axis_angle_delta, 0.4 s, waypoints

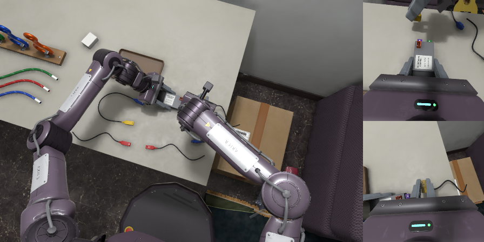R 591 108 54, 59 -1 -81, -1 -100 0, 13. L 539 224 18, 8 -70 -71, -99 -11 0, 51. Camera 302 63 943, 19 9 -98, 43 -90 0

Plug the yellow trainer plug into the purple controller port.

right position: -0.4 0.0 0.5; rotation: -0.01 0.03 1.00 16.4; gripper: 0.0
left position: 0.0 0.0 -0.2; rotation: 0.63 -0.39 -0.67 0.1; gripper: 4.2
